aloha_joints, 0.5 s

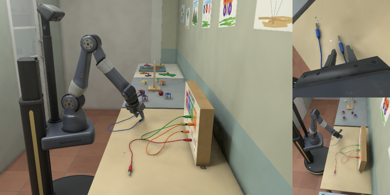R joints 27 26 111 50 41 -107, 453 -71 41, 41 36 -84, 67 -74 0, 34. Torso joints 378. Base. Camera 22 -1516 612, 30 91 -29, 95 -31 1
[0.467, 0.446, 1.945, 0.877, 0.723, -1.868, 0.31, 0.378, 0.000, 0.000, 0.000]

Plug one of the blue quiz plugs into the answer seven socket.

[0.437, 0.523, 1.935, 0.942, 0.676, -1.941, 0.31, 0.378, 0.000, 0.000, 0.000]
